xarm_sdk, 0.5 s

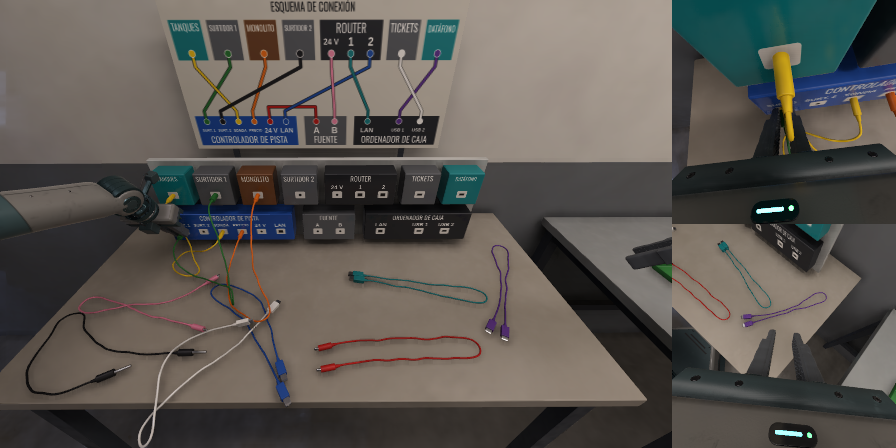R 505 -550 247, 47 33 -82, 57 -82 0, 30. L 810 470 70, 57 0 -82, 0 -100 0, 14. Base. Head 0 36. Camera 134 -1 589, 81 0 -59, 0 -100 0
right.set_servo_cartesian([505.3, -550.4, 247.2, 179.9, -35.0, 35.1])
right.set_gripper_position(196)
left.set_servo_cartesian([810.5, 469.7, 70.4, -179.8, -34.7, 0.1])
left.set_gripper_position(90)
base.move(0.0, 0.0, 0.0)
head.move(-0.1, 36.0)

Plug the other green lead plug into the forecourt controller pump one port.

right.set_servo_cartesian([508.2, -550.0, 245.9, 180.0, -34.8, 35.0])
left.set_servo_cartesian([822.4, 469.8, 69.7, -179.8, -36.3, 0.1])
left.set_gripper_position(163)
base.move(0.6, 0.1, 0.0)
